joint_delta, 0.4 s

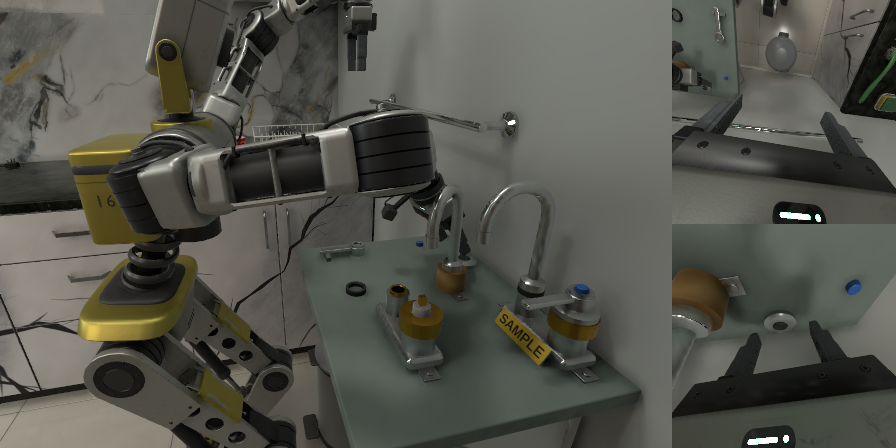R joints 103 24 -108 96 -108 66 -111, 546 -60 50, 50 4 -87, -17 98 -5, 68. L joints -25 147 53 68 -45 114 -153, 406 268 387, 0 0 -100, 0 100 0, 110. Torso joints 323. Base. Camera 212 -699 379, 13 91 -39, 99 -15 -1

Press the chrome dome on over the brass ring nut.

R480499502466489485535500 B500500500
